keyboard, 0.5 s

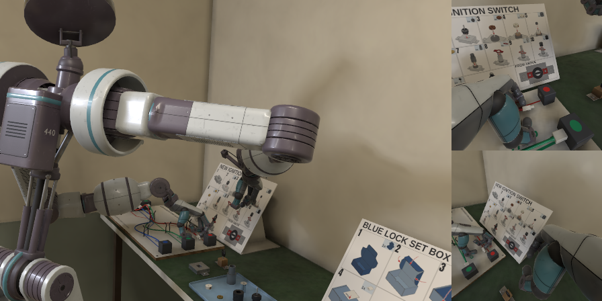R 79 475 1570, -30 95 10, 54 8 84, 9, tips 24 37 133, 26 79 135, 9 54 93. L -79 664 1749, 22 90 -38, -88 1 -48, 17, tips 24 -32 133, 26 -84 135, 9 -54 93. Base. Camera 1481, 1 17 99, 100 -6 0

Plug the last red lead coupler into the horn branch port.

L> x9 index 1 6 0
